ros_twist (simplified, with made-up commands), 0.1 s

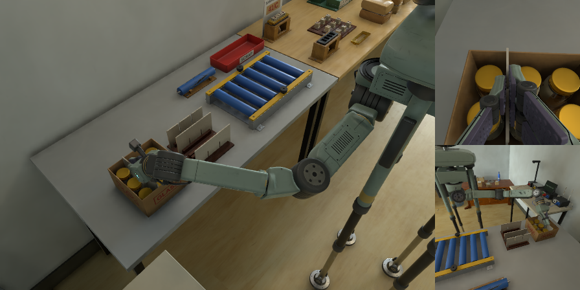R 690 594 108, 78 -2 -62, -1 -100 1, 2. Base. Camera 66 881 880, 46 -49 -74, -76 -65 -4

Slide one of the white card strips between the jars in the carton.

twist: {linear: {x: 0.001, y: 0.000, z: -0.034}, angular: {x: 0.00, y: 0.00, z: 0.00}}
gripper: {position: 0.000}
cmd_vel: {linear: {x: 0.000, y: 0.000}, angular: {z: 0.00}}
